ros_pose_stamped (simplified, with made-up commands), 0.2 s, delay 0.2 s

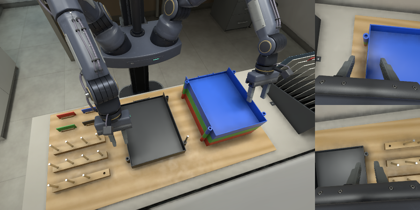R 634 -209 168, 36 0 -93, -2 -100 0, 30. L 598 392 171, 42 0 -91, 1 -100 0, 60. Base. Camera 861 -148 749, -50 17 -85, 28 96 3
right_pose: {position: {x: 0.6342, y: -0.2088, z: 0.1683}, orientation: {x: 0.983, y: -0.011, z: 0.185, w: 0.000}}
right_gripper: {position: 0.0303}
left_pose: {position: {x: 0.5984, y: 0.3923, z: 0.1713}, orientation: {x: 0.977, y: 0.003, z: 0.215, w: 0.001}}
left_gripper: {position: 0.0600}
base: {forward: 0.0000, left: 0.0000, turn_left: 0.000}

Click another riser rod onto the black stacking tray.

right_pose: {position: {x: 0.6227, y: -0.2946, z: 0.1330}, orientation: {x: 0.983, y: -0.058, z: 0.173, w: 0.009}}
left_pose: {position: {x: 0.5984, y: 0.3921, z: 0.1714}, orientation: {x: 0.977, y: 0.003, z: 0.215, w: 0.001}}
base: {forward: 0.0001, left: 0.0001, turn_left: 0.000}
